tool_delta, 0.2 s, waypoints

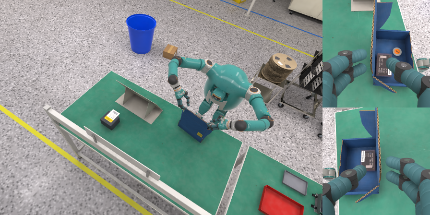R 311 1144 848, 54 71 -45, -65 1 -76, 26, tips 0 -22 145, 12 21 147, -12 21 147. L 479 1143 706, -53 71 46, 65 -1 76, 26, tips 0 22 145, 12 -21 146, -12 -21 147. Base. Camera 1464, 8 81 58, 99 -10 0

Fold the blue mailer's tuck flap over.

R501502512501500501491t500504500i500495500m500494500 L500498513499500499490t500495500i500504500m500506499
